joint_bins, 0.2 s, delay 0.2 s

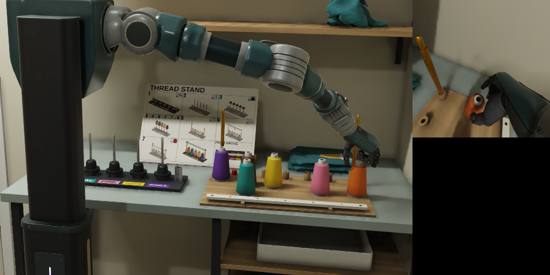R joints 4 78 -27 62 47 -39 101, 420 -743 116, 36 1 -93, -2 -100 -2, 42, tips 15 8 124, 15 86 126, 6 43 74, -10 41 66, -22 39 60. Torso joints 833. Base. Camera -1196 -501 602, 96 14 -26, 15 -99 2

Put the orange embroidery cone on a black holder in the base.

129 126 128 127 126 128 128 88 128 129 128 128 126 128 128 128 128 128 128 128 128 128 128 128 128 128 128
